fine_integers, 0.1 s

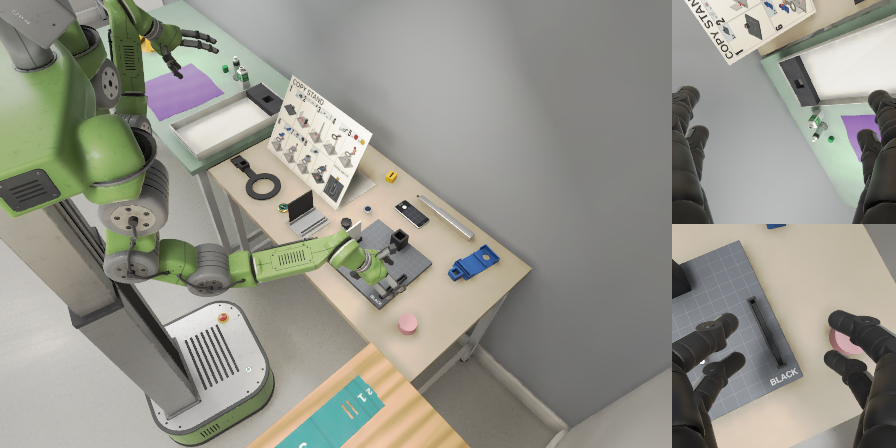R 580 -358 124, 58 -15 -80, -22 -97 2, 70, tips 18 -43 147, 18 43 147, -18 43 146, -18 -43 146. L 386 445 440, 61 10 -79, -76 38 -53, 126, tips 18 74 147, 18 -74 147, -18 -74 147, -18 74 147. Base. Camera 113 -837 1203, 32 53 -79, 86 -52 0
58042,-35759,12391,28805,-3135,9470,6972,1834,-4293,14664,1842,4278,14660,-1842,4268,14642,-1842,-4265,14647,38631,44463,43974,-14381,20670,-3690,12610,1842,7399,14658,1842,-7406,14654,-1842,-7406,14654,-1842,7406,14655,0,0,0

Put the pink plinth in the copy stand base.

58181,-40981,10052,28187,-4484,9853,7007,1835,-4316,14665,1842,4312,14662,-1842,4303,14643,-1842,-4298,14648,38649,44453,43967,-14382,20666,-3683,12610,1842,7402,14656,1842,-7410,14652,-1842,-7410,14652,-1842,7410,14652,-1,0,0
